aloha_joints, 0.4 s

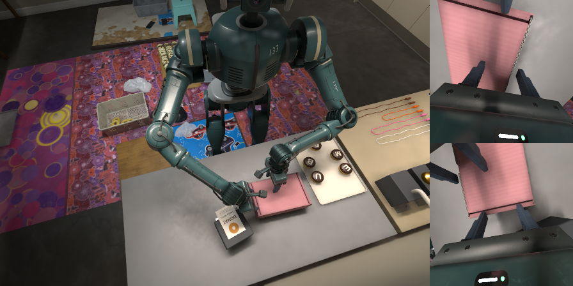R joints 77 26 -104 76 108 -49 -55, 505 -42 75, -3 48 -88, 100 6 -1, 64. L joints 55 23 -77 98 48 -90 -15, 444 58 71, 18 2 -98, -98 -7 -18, 69. Torso joints 423. Base. Camera 688 -209 946, -48 5 -88, 14 99 -2
[0.964, 0.401, -1.352, 1.712, 0.837, -1.566, -0.263, 0.62, 1.349, 0.459, -1.819, 1.323, 1.893, -0.855, -0.953, 0.58, 0.423, 0.000, 0.000, 0.000]

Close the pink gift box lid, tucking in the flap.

[0.973, 0.402, -1.340, 1.719, 0.862, -1.584, -0.267, 0.26, 1.358, 0.458, -1.810, 1.323, 1.899, -0.882, -0.964, 0.27, 0.423, 0.000, 0.000, 0.000]
